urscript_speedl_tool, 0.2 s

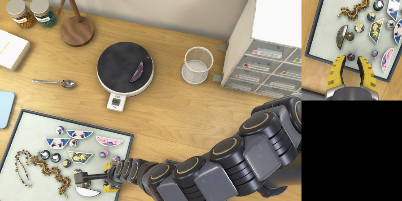R -115 825 50, -39 92 -2, -1 2 100, 30. Camera 865, 0 95 31, 100 0 0

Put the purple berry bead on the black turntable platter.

speedl(in_tool([-0.001, 0.002, 0.067, 0.00, 0.00, 0.00]), a=5)
rq_move(173)
